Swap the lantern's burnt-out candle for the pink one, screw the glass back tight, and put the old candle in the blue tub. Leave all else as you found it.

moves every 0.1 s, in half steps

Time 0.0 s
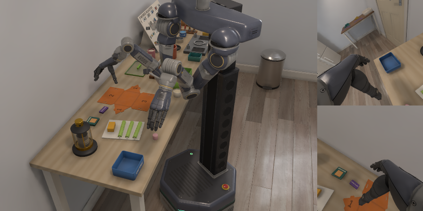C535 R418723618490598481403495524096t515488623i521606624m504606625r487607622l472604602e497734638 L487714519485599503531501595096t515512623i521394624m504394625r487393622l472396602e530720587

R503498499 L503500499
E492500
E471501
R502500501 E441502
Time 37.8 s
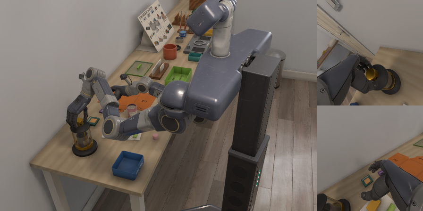C535 R423733581429561466458500591072t515503624i524590625m507591626r490540566l478539559e541731551 L398728535500600499585500553045t516483624i522423625m504424625r488424622l472422609e453699481

L502500499502608499500e497542404
L502498499500610500500
L503498501500610500500
L503498501502610499500e500510430
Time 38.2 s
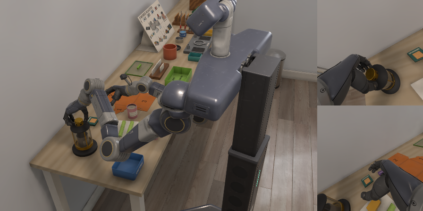C535 R423733581429561466458500591072t515503624i524590625m507591626r490540566l478539559e541731551 L398728536500600499596499473046t515484624i522423625m504423625r488422622l472420609e453707462

L502498499502610499500
L499498498502606499500
L499498498502604499500
L500496500502604499500
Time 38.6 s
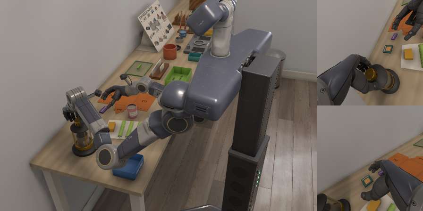C535 R423733581429561466458500591072t515503624i524590625m507591626r490540566l478539559e541731551 L398728535500600499547499412046t515484624i522423625m504423625r488422622l473420609e451704453

L500496500502604499500
L503496501502602499500
L503498501502596499500t500497500i499503500m500502500r500503500l500503500
L503496501502584499500t500494500i499505500m500505500r500505500l500506500
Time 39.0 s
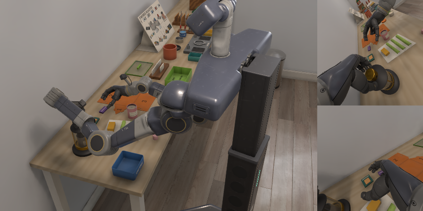C535 R423733581429562466458500591072t515503624i524590625m507591626r490540566l478539559e541731551 L398728535501600499473499404045t515483624i521424625m504423625r488423622l472421609e444692462

L503496501501570502500i500505500r500505500l500506500
L503496501501542502500t500496500i500505500m500505500r500506500l500506500
L504498500500516500500t500501500i500505500m500505500r500505500
Lt501488498i500506499m500502500r500505500l500504500
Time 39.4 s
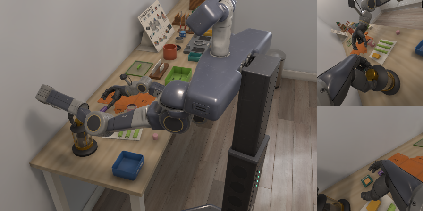C535 R423733581429561466458500591072t515503624i524590625m507591626r490540566l478539559e541731551 L398728536501600500443500418036t515480624i521429626m504430625r488430622l472429609e441682472

Lt502471491i500514496m500505498
Lt504458483i499521493m500509496
Lt504463485i499520493
L504498500501490502500t504462484i499522492m501510496
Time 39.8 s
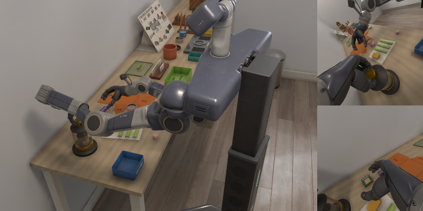C535 R423733581429562466458500591072t515503624i524590625m507591626r490540566l478539559e541731551 L398728535501600500443500418031t515476624i521429625m503430625r488433622l472431609e441682472

L505498501501466502500t504462484i499523492m501511496
L505498501498440501500e510556438
L503498501498418501500
L503498501500404500500
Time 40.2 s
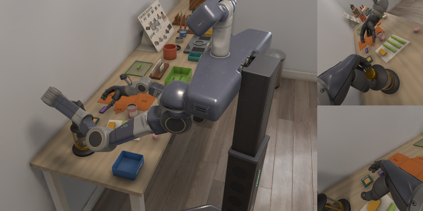C535 R423733581429562466458500591072t515503624i524590625m507591626r490540566l478539559e541731551 L398728535500600499480499402031t515475624i521429625m503430625r488433622l472431609e444693460

L504498502500398500500
L504498502500396500500e539560484
L503498501501396502500
L503498501500394500500t505464485i499522493
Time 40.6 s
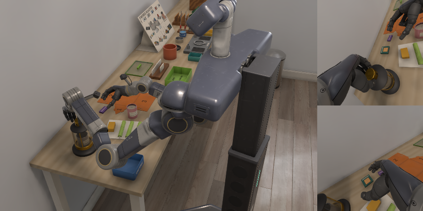C535 R423733581429561466458500591072t515503624i524590625m507591626r490540566l478539559e541731551 L398728535500600500554500416031t515475624i521429625m503429625r488433622l472431609e452706454

L503498501500392500500t503471490i499518495m501508497
L503498501498390501500t503477493i499515496m501507498
L502498499498390501500t502480494i499513497m501506498
L500498500498390501500t502482495i499512497
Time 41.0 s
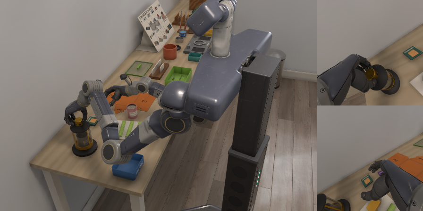C535 R423733581429561466458500591072t515503624i524590625m507591626r490540566l478539559e541731551 L398727536500600500598500482032t515476624i521428625m504429625r488433622l472431609e454708464

L502498499499388498500t502483495m500506498e493458590
L501498497500390500500t502481495i499513497
L501498497498396501500t502477493i499516496m500507498
L501496497498400501500t502474492i499516496m501507498
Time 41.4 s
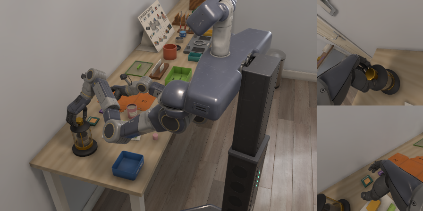C535 R423733581429561466458500591072t515503624i524590625m507591626r490540566l478539559e541731551 L398727536500600500580500560032t516476624i521429625m504429625r488433622l472431609e454698484

L502496496500412500500t501487497i500508498m500503499
L502498496500428500500t500501500i500499500m500499500
L502498496500470500500t500502500i500498500m500498500r500498500l500498500
L505498497500522500500t500503500i500497500m500497500r500496500l500496500
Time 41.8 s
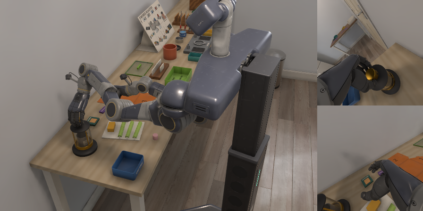C535 R423733581429561466458501591072t515503624i524590625m507591626r490540566l478539559e541731551 L398727536500600500543500590036t516478624i522427625m504428625r488433622l472431609e455687498

L502500496500562500500t500504500i500497500m500497500r500495500l500495500e489556442
L501500497500586500500t500505500i500496500m500497500r500491500l500491500
L502500496500600500500i500498500m500497500
L503500498500606500500
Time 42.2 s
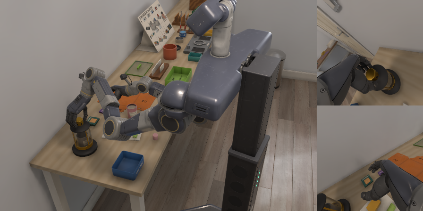C535 R423733581429561466458501591072t515503624i524590625m507591626r490540566l478539559e541731551 L398727536500600500586500551044t516483624i522423625m504424625r488424622l472421609e454700482

L503500501500608500500e499542408
L503498501502610499500
L503498498502610499500
L502498499500610500500
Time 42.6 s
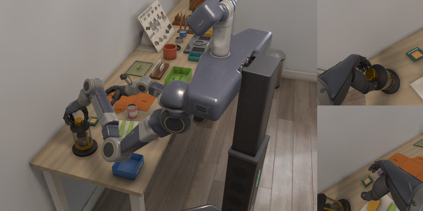C535 R423733581429561466458500591072t515503624i524590625m507591626r490540566l478539559e541731551 L398727536500600500596500471046t516483624i522423625m504423625r488422622l472420609e454708463

L502498499500608500500e490494448
L500498500502606499500
L499498498502604499500
L500496500502604499500
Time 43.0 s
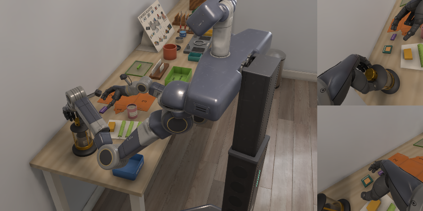C535 R423733581429561466458500591072t515503624i524590625m507591626r490540566l478539559e541731551 L398728535500600499545499411046t516483624i522423625m504423625r488422622l472420609e451705454

L502496499501604497500
L503496501502602499500
L501498502502596499500t499497500i499503500m500503500r500504500l500504500
L503496501502582499500t499495500i499505500m500504500r500505500l500506500
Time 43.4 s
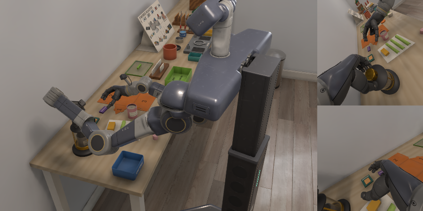C535 R423733581429562466458500591072t515503624i524590625m507591626r490540566l478539559e541731551 L398728535500600499472499404044t515483624i521424625m504424625r488423622l472421609e444692463

L503496501501566502500i500505500m500504500r500506500l500506500
L504498500501540502500t500497500i500505500m500504500r500506500l500506500
Lt500502500i500505500m500504500
L503498498i500501500m500504500
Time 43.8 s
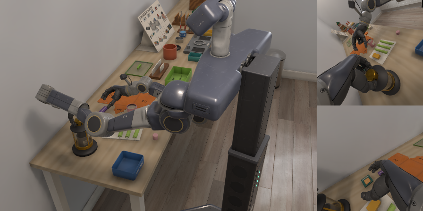C535 R423733581429561466458500591072t515503624i524590625m507591626r490540566l478539559e541731551 L398727536500600500443500418036t515481624i521429625m504429625r488431622l472429609e441683472

Lt501485498i500506499m500502500r500502500l500502500
Lt503469492i500515496m501505498
Lt505457483i499523492m501510496
Lt504462484
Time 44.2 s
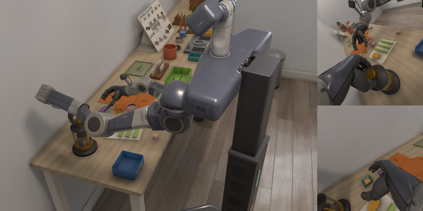C535 R423733581429562466458500591072t515503624i524590625m507591626r490540566l478539559e541731551 L398727535500600500443500418032t515476624i521429625m504430625r488433622l472431609e441683472

L503498498t503464486i499524492m500512496r500503500l500503500
Lt503468489i499521494m500511497
Lt502472491i499519495m501510497
Lt502477493i499516496m501507498
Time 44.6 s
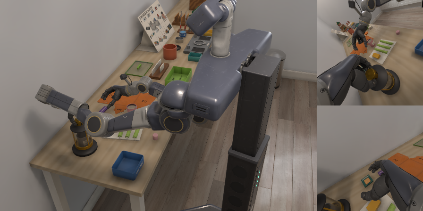C535 R423733581429561466458500591072t515503624i524590625m507591626r490540566l478539559e541731551 L398727535500600500443500418032t515476624i521429626m504430625r488436622l472434609e441683472

Lt501482496i500513497m501506499
L504500500498490501500t502473492i499520495m500510497
L504500500498468501500t504460483i499526491m500514495
L502500499500444500500t505458482i498526491
